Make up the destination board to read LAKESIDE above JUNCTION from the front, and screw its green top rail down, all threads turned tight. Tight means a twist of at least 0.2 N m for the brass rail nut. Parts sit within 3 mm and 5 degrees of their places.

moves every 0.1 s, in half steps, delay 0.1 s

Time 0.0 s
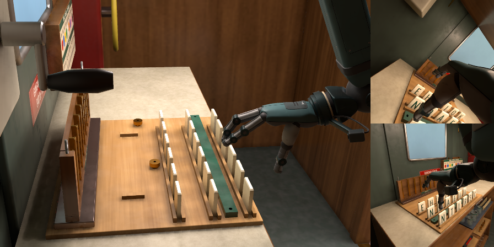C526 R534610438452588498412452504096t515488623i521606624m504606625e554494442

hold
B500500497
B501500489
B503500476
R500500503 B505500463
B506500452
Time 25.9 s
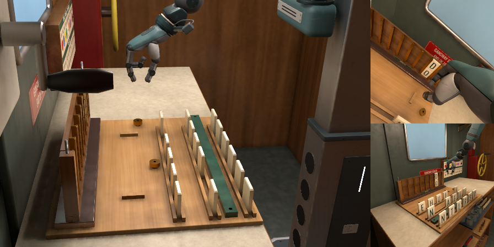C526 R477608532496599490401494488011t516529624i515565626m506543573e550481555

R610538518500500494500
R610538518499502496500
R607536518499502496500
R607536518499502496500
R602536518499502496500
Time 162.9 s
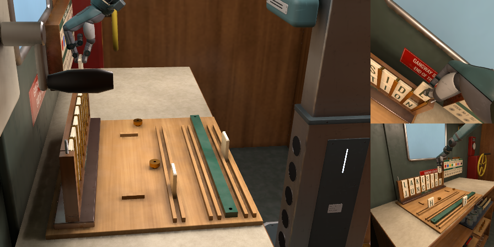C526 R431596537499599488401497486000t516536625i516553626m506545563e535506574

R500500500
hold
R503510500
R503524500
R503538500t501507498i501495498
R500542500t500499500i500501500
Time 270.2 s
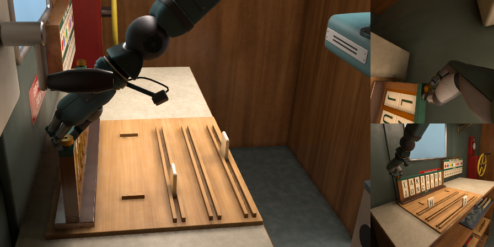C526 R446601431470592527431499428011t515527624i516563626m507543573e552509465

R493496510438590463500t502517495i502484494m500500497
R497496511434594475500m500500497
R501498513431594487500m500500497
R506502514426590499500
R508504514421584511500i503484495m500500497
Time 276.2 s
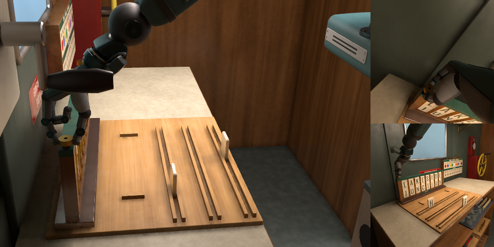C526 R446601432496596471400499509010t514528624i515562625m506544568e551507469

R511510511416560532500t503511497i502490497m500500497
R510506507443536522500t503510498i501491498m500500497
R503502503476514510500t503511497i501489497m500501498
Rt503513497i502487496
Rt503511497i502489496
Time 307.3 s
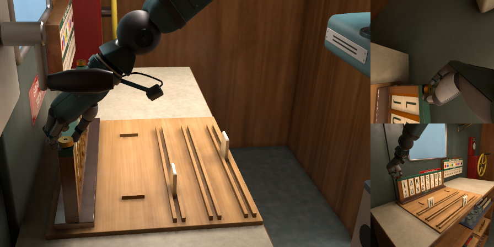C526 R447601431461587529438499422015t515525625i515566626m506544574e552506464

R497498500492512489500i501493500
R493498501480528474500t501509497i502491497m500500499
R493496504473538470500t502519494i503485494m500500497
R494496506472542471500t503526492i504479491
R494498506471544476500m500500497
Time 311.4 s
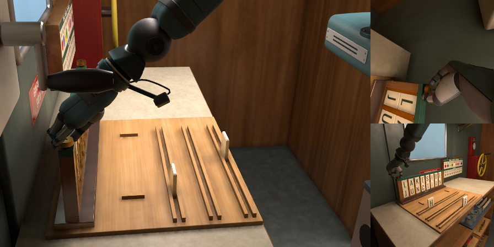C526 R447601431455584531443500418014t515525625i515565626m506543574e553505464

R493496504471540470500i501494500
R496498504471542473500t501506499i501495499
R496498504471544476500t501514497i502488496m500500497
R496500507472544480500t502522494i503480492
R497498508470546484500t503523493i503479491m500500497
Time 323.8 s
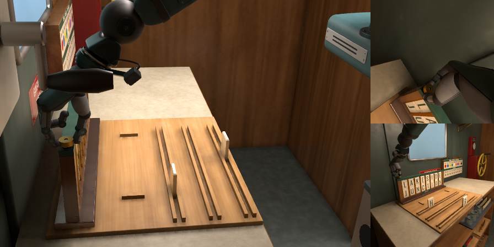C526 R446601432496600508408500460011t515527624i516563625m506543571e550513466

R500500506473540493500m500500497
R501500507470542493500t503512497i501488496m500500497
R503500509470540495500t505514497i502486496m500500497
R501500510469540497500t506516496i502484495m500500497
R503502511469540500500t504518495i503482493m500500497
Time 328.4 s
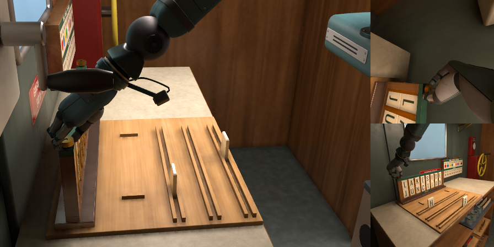C526 R447601431454583531443499418013t515526625i515565626m506544574e553505464

R494498503480528474500t501518496i502487496m500500497
R493496504473538470500t502526492i503480492
R493496504472542471500t503525492i504478492m500500497
R493498504471542476500m500500497
R494496503471544478500t504524492m500500497
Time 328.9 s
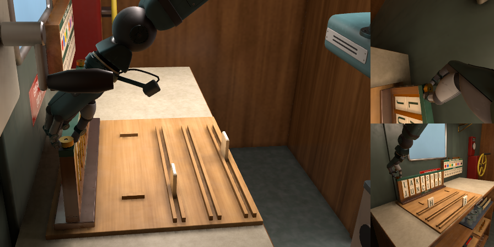C526 R447601432481595523423500436010t514529625i516563625m506544571e551510465

R496498504470546481500m500500497
R497498506470546484500m500500497
R499498507469546488500t508524492m500500497
R499500507469546491500
R500500508468546493500t512524492i501480492m500500497
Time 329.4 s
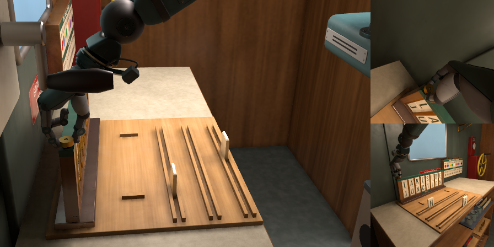C526 R447601432499600502405500468009t510529624i518562625m507544567e550512467

R501500510466546494500
R500500511465546498500
R503502511465546501500t516523492m500501498
R504502513462544504500
R504504513463540505500t519523492
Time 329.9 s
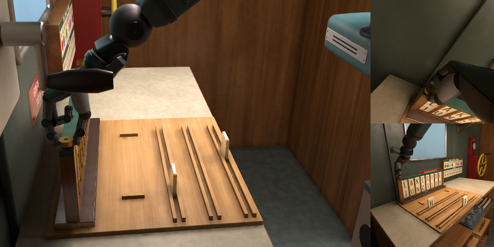C526 R447601432496595469401500511008t506531623i518563625m507545563e551507469

R501502510476526504500
hold
hold
hold
Rt510511498i500488497
Rt500501500i500499500
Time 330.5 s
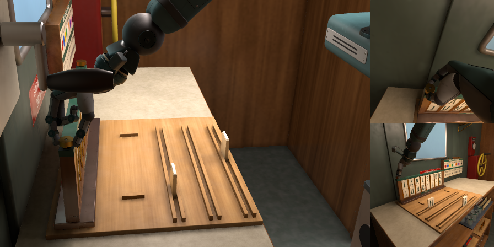C526 R447601432489590458403500525008t507531623i518564626m507545562e551505469

Rt500498500i500502500
Rt501496500i500504500
Rt504489500i500510499m500499503
Rt507488501i498510499m500499506
Rt508491501i498505499m500500507
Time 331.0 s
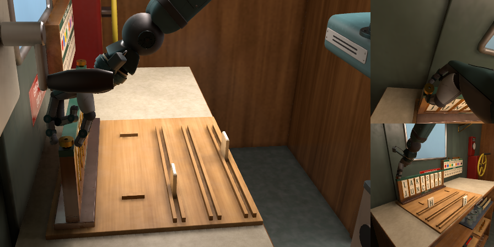C526 R447602433489590458403500526019t508524623i518572626m507544564e551505469

Rt506497501i498501500m500500506
Rm500500505
Rm500499504
R501486501t500497500i499503500
R503462500t500497500m500500502
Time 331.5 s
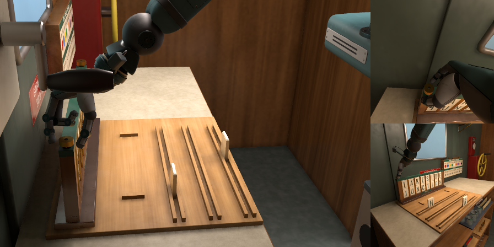C526 R447601433489590458403500526026t515518624i516575626m507543573e551505470

R516446502503496500500
R537442503508490500500
R564450505516484499500t501499500i500501500
R585462507520478497500
R596470507524472496500
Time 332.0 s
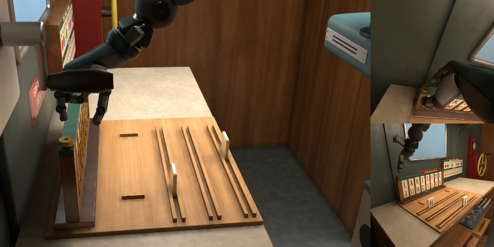C526 R456589434492593463402499518030t515516624i515578625m507544574e556492470

R600474508524470496500
R589478508521472496500
R569484505517478497500
R544490502511486497500
hold
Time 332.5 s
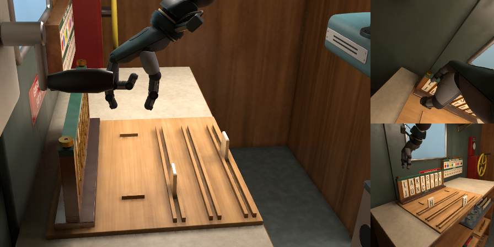C526 R478584437500598480400499495031t515515624i515578625m507544574e568473472

hold
hold
hold
hold
hold
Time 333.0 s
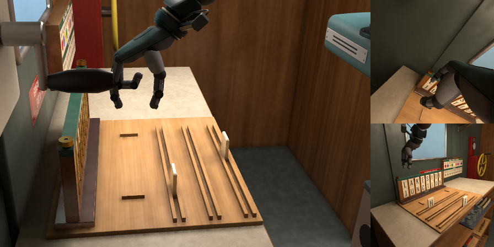C526 R479584437501598481400500495031t515515624i515578625m507544574e569473472

hold
hold
hold
hold
hold
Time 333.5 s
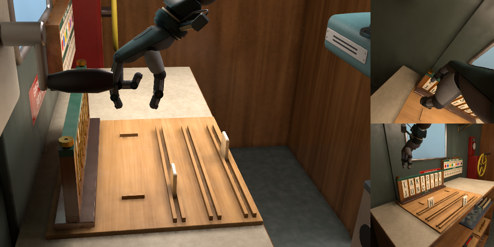C526 R479584437501598481400500495031t515515624i515578625m507544574e569473472

done
